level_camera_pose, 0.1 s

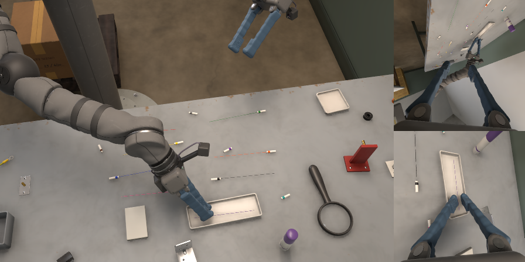R 20 899 320, 52 76 -38, 16 -53 -83, 9. L 116 726 687, -52 50 -69, 47 -51 -72, 50. Camera 926, 0 85 52, 100 0 0
R505725330552576462516447417009 L529682422448550431547449428050

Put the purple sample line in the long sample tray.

R504721330552576462517447417015
